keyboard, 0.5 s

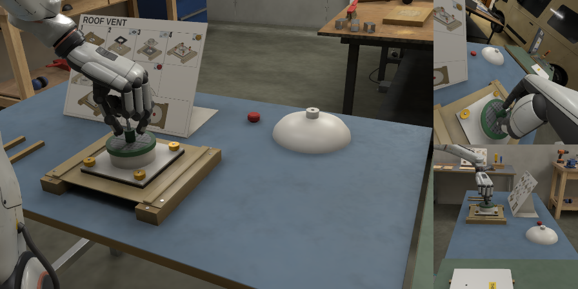R -204 405 854, 2 100 -1, 100 -2 -5, 12, tips 21 42 177, 22 90 178, 9 62 105, -14 57 93, -31 55 85. Base. Camera 526, -2 47 88, 100 4 0

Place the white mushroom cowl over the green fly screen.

> r52 x1 index 1 1 0
